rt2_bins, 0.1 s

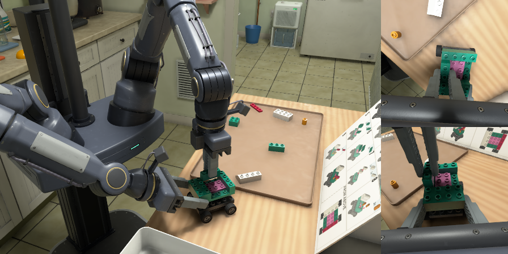R 512 -12 57, 34 80 -49, 92 -39 0, 63. L 509 42 99, 0 1 -100, 92 -39 0, 14. Base. Camera 936 -464 609, -60 62 -51, 72 69 -1

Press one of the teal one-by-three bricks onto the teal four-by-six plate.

0 128 128 128 128 128 128 132 128 128 126 128 128 128 255 128 128 128
